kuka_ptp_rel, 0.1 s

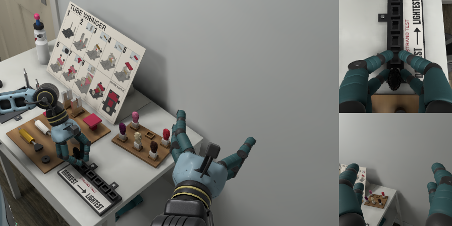R joints 34 67 1 137 76 -47 119, 471 -168 491, 78 62 -7, 61 -78 -13, 112, tips 19 -66 131, 19 66 131, -19 66 131, -19 -66 131. L joints -21 52 8 124 -100 76 -149, 361 246 52, 14 -54 -83, -98 -21 -3, 7, tips 19 12 131, 19 -11 131, -19 -16 131, -19 15 131. Torso joints 735. Base. Camera 123 -477 980, 45 56 -69, 83 -56 8

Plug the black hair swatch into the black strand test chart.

L: PTP_REL {A1 0.05, A2 0.00, A3 -0.11, A4 -0.01, A5 -0.05, A6 -0.05, A7 0.03}
L: GRIP(25.4)
